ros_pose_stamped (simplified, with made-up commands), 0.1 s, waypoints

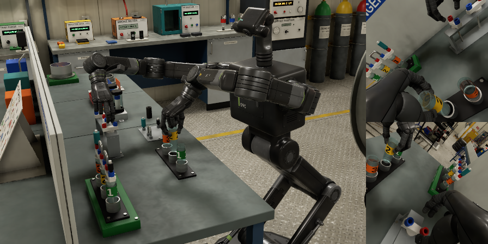R 588 -260 159, 0 0 -100, 17 98 0, 42, tips 15 19 125, 24 75 125, 6 75 125, -10 41 66, -21 39 60. L 422 -43 131, 0 0 -100, -98 17 0, 23, tips 14 -25 124, 25 -64 126, 6 -63 125, -10 -42 56, -22 -41 51. Base. Camera 1111 1178 706, -48 -80 -36, -85 52 -3
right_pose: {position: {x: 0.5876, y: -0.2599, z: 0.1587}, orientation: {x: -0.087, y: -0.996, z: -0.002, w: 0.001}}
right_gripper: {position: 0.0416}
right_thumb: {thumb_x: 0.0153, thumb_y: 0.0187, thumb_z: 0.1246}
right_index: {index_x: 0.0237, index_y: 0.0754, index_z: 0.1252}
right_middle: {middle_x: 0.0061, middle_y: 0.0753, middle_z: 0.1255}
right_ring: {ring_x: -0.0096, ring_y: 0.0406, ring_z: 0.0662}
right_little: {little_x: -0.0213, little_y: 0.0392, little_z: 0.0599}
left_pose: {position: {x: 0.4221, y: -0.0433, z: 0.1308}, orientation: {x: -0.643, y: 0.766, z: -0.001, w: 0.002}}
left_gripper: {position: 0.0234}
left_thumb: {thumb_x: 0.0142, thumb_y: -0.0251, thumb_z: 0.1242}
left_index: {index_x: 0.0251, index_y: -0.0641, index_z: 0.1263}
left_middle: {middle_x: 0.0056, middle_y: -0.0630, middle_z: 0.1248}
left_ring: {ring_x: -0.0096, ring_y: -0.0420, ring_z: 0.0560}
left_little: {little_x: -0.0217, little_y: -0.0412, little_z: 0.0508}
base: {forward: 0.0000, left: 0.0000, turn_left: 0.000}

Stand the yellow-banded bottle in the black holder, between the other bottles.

right_pose: {position: {x: 0.5870, y: -0.2621, z: 0.1576}, orientation: {x: -0.093, y: -0.996, z: 0.000, w: 0.002}}
right_gripper: {position: 0.0417}
right_thumb: {thumb_x: 0.0155, thumb_y: 0.0184, thumb_z: 0.1247}
right_index: {index_x: 0.0237, index_y: 0.0755, index_z: 0.1255}
right_middle: {middle_x: 0.0064, middle_y: 0.0742, middle_z: 0.1250}
right_ring: {ring_x: -0.0097, ring_y: 0.0408, ring_z: 0.0656}
right_little: {little_x: -0.0214, little_y: 0.0394, little_z: 0.0585}
left_pose: {position: {x: 0.4221, y: -0.0433, z: 0.1288}, orientation: {x: -0.641, y: 0.767, z: -0.002, w: 0.001}}
left_gripper: {position: 0.0098}
left_thumb: {thumb_x: 0.0165, thumb_y: -0.0433, thumb_z: 0.1193}
left_index: {index_x: 0.0224, index_y: -0.0519, index_z: 0.1226}
left_middle: {middle_x: 0.0054, middle_y: -0.0563, middle_z: 0.1224}
left_ring: {ring_x: -0.0098, ring_y: -0.0418, ring_z: 0.0564}
left_little: {little_x: -0.0212, little_y: -0.0408, little_z: 0.0516}
base: {forward: -0.0003, left: 0.0002, turn_left: 0.000}
